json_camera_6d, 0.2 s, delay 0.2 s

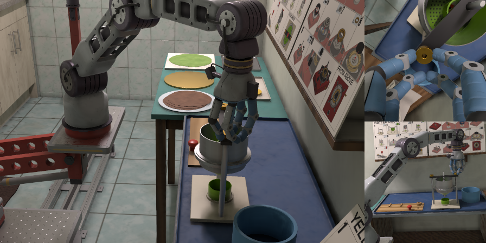R 111 29 961, -2 90 43, 75 -27 60, 19, tips 18 -18 147, 18 17 146, -18 7 142, -18 -7 142. Camera 675, 2 -91 -42
{"arm": {"position": [0.111, 0.029, 0.961], "rotation": [-0.661, -0.330, 0.674, 0.750, -0.269, 0.604], "gripper": 0.019, "thumb": [0.018, -0.018, 0.147], "index": [0.018, 0.017, 0.146], "middle": [-0.018, 0.007, 0.142], "ring": [-0.018, -0.007, 0.142]}}

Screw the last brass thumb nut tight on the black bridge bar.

{"arm": {"position": [0.096, 0.030, 0.958], "rotation": [0.250, -0.408, 0.878, 0.968, 0.121, -0.220], "gripper": 0.005, "thumb": [0.018, -0.011, 0.144], "index": [0.018, 0.008, 0.143], "middle": [-0.018, 0.010, 0.143], "ring": [-0.018, -0.009, 0.143]}}
